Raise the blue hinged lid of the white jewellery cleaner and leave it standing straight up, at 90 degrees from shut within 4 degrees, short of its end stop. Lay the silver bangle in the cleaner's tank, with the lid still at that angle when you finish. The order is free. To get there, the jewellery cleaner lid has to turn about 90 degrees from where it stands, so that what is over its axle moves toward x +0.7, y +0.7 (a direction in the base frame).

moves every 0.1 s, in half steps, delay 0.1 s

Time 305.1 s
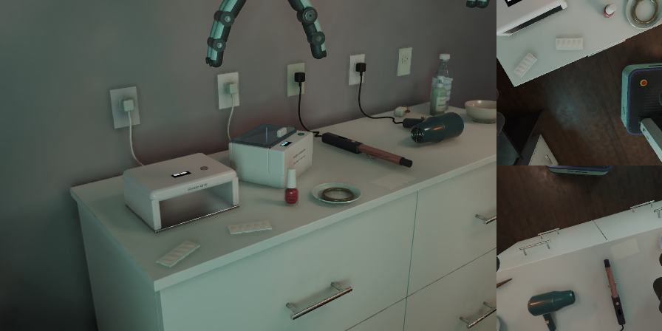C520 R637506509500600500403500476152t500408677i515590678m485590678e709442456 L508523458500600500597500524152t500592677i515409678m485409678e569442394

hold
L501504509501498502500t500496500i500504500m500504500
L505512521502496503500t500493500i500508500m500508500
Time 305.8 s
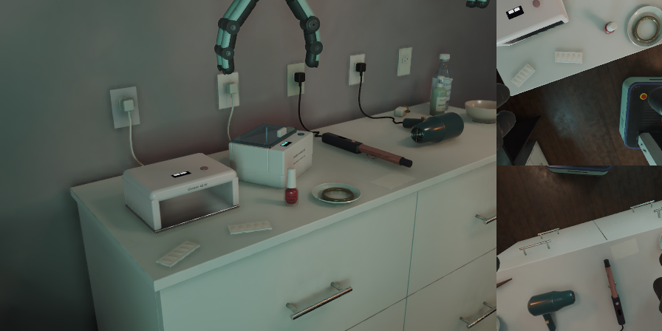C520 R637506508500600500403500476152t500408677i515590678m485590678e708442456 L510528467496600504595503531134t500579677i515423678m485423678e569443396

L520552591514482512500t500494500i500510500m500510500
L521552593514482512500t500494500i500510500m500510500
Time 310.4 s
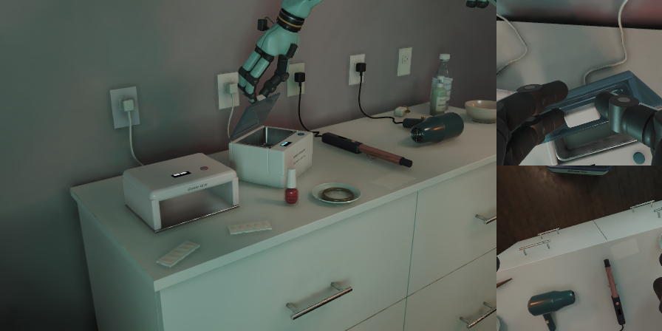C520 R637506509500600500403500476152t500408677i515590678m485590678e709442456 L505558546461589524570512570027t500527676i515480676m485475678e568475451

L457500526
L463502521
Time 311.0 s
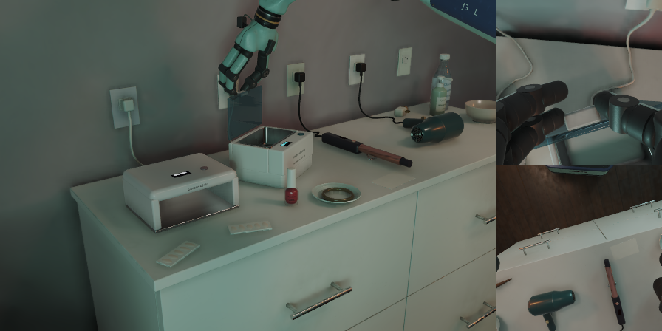C520 R637506509500600500403500476152t500408677i515590678m485590678e709442456 L495558552462590523570512570027t500526676i515480676m485475678e564491459

hold
hold
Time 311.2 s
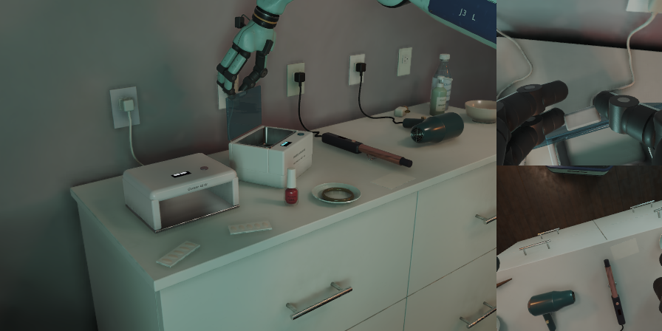C520 R637506509500600500403500476152t500408677i515590678m485590678e709442456 L494558553462590523570511571027t500526676i515480676m485475678e564493460

L499502498t500495499m500504499
L500498497500498500500t500498500m500501500
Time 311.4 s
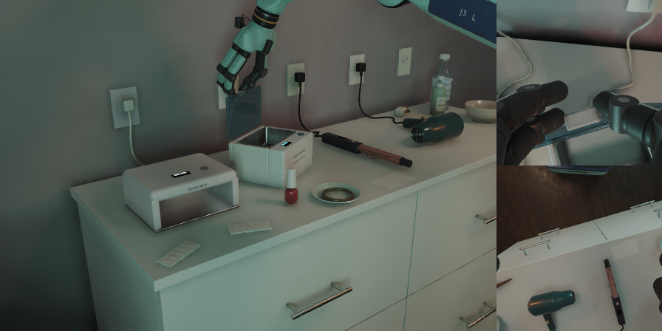C520 R637506509500600500403500476152t500408677i515590678m485590678e709442456 L494558553462590523570511571027t500527676i515480676m485475678e564493460

L502498499502496499500t500501500m500499500
L500496500503494500500i500499500
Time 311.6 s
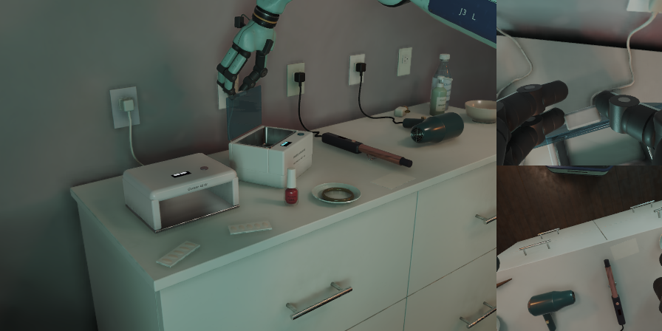C520 R637506509500600500403500476152t500408677i515590678m485590678e709442456 L494557552463590523569510571028t500528677i515480676m485474678e564493459

L500494500503494500500i500498500m500499500
L501488502502496499500t500500499m500498500
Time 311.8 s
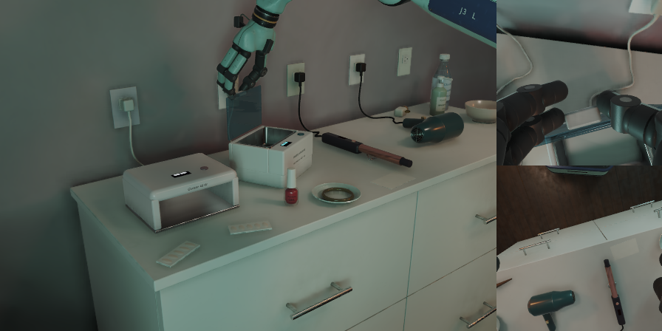C520 R637506509500600500403500476152t500408677i515590678m485590678e708442456 L494557552462590523568510573030t500529677i515480676m485474678e564492459

L500480500502498499500t500502499i500496500m500497500
L502474499t500505500i500492501m500495500
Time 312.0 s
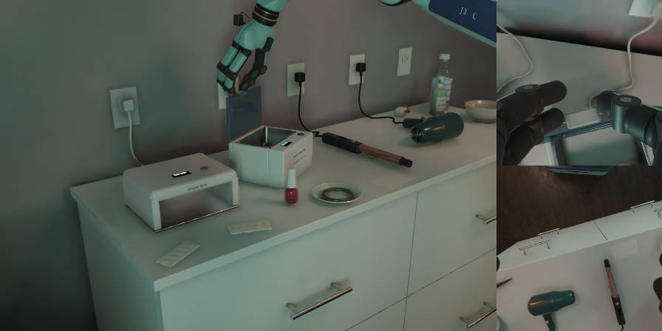C520 R637506509500600500403500476152t500408677i515590678m485590678e708442456 L494556553463590523567509574031t500529676i515478676m485473678e564492459

L507466495i500491501
L514460492499500498500i500493501m500497500
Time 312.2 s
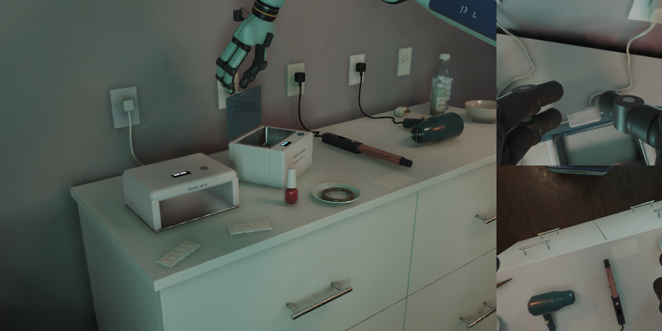C520 R637506509500600500403500476152t500408677i515590678m485590678e708442456 L494553552463590523567508574038t500532676i515474677m485470678e564492459

L529464479494498495500i500496501
L546476465488496489500
